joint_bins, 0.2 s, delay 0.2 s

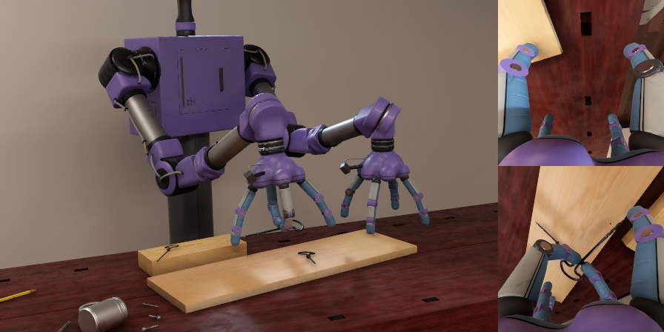R joints 36 0 86 64 -151 -88, 679 -248 74, 14 3 -99, -86 49 -11, 8, tips 0 -14 162, 115 0 177, 0 14 161, -116 0 177. L joints 45 -15 63 41 -143 81, 696 119 39, -2 5 -100, -95 -32 0, 195, tips 0 110 179, 110 0 179, 0 -110 179, -110 0 179. Camera 1701 -1287 490, -73 67 -18, 68 73 -3

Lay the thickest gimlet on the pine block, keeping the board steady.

115 143 147 151 122 107 0 128 128 128 128 128 128 128 128 128 128 128 128 128 128 128 128 128 128 255 128 128 128 128 128 128 128 128 128 128 128 128
